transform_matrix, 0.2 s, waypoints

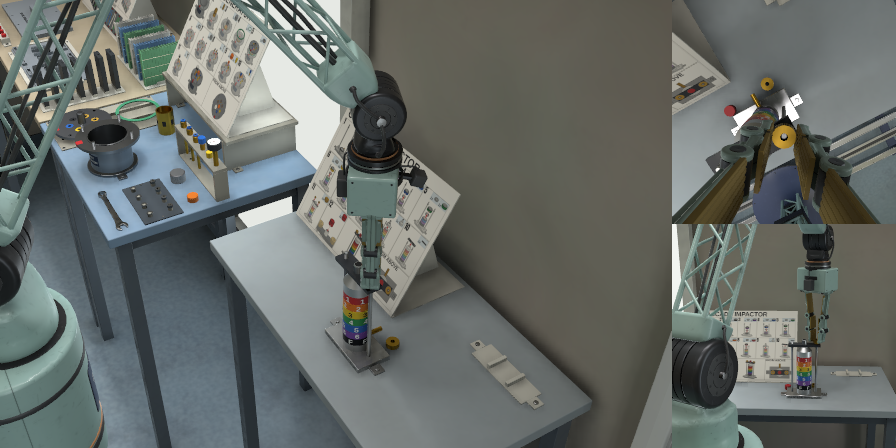R 625 -271 1083, 0 0 -100, -59 -80 0, 26. Camera 6 -1200 2047, 40 68 -61, 86 -51 0
matrix: 0.804 -0.594 0.000 0.625 -0.594 -0.804 -0.003 -0.271 0.002 0.002 -1.000 1.083; gripper: 0.026

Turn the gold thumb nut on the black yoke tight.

matrix: 0.779 -0.627 0.000 0.625 -0.627 -0.779 -0.003 -0.271 0.001 0.002 -1.000 1.083; gripper: 0.015
